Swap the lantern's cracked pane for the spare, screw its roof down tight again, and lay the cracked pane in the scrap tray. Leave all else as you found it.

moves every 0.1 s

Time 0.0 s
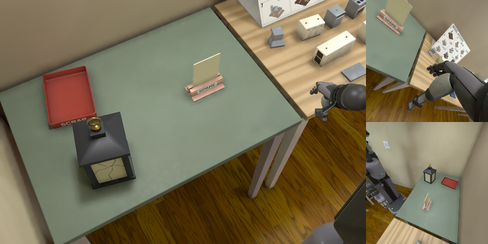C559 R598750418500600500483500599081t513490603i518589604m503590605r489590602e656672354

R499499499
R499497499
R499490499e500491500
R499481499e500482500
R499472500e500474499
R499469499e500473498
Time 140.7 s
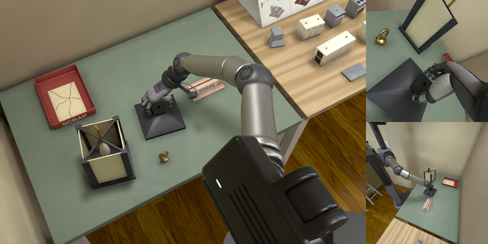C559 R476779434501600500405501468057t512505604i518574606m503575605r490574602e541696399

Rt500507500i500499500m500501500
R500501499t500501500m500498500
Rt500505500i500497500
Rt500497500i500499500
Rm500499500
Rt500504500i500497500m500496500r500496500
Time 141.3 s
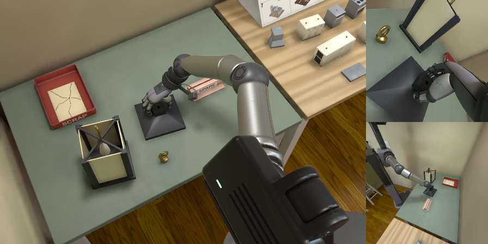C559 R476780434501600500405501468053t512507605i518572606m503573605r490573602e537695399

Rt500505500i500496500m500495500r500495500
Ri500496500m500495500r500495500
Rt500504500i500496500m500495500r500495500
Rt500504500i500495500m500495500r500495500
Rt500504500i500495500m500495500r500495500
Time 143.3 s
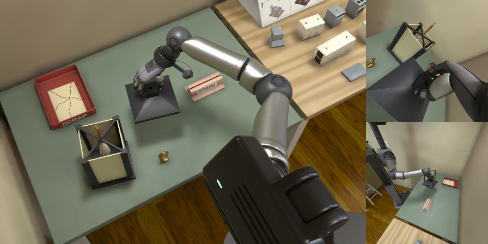C559 R472745430500600500405500469034t513516604i518563605m503563605r489563602e553703396

R487432483
R484436480
R480446475500501500500
R475456470
R469468463500501500500
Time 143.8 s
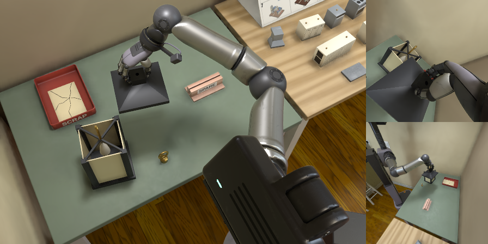C559 R464716420500600500404500471034t513516604i518563605m503563605r489563602e548696398

R464478457
R458489451500501500500
R456496448
R457500449500501500500t500528491i500483496
R461501453
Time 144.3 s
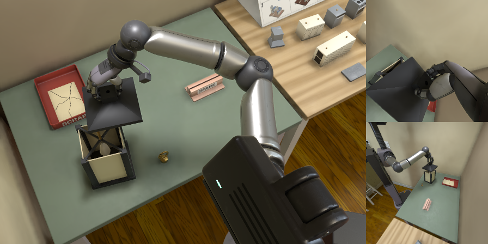C559 R446711400501600501404501472034t513516604i518563605m503563605r489563602e538687399

R470501464
R480500475
R488499485
R494499491
hold
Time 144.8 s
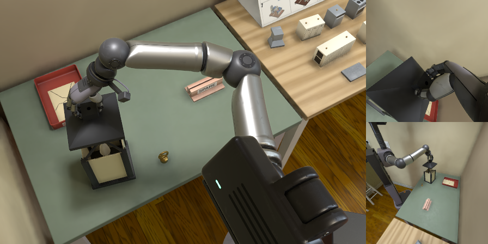C559 R436712389501600500404501473034t513516604i518563605m503563605r489563602e531682398

R500499498500501500500
hold
R500499499
hold
hold
R501508499499499500500
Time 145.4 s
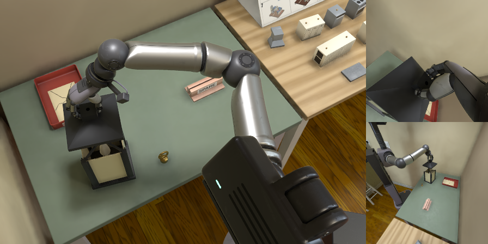C559 R436712389501600500404501474034t513516604i518563605m503563605r489563602e530682398

R502517500499498500500
R502526501499498500500
R501529501
R501529500500499500500
R501527499
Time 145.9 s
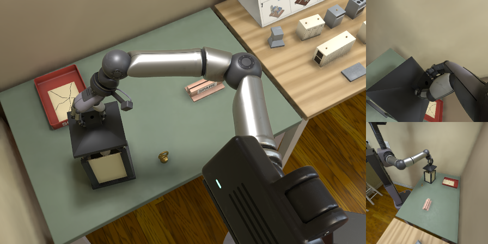C559 R437722389501600499404500472034t513516604i518563605m503563605r489563602e532685399

R500524498
R500521498
R500519499
R501517499
R501514499
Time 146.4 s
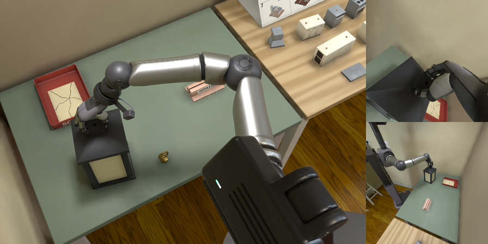C559 R437733389501600499404501471034t513516604i518563605m503563605r489563602e532687399

R500511499
R500509499
R500508498
hold
hold
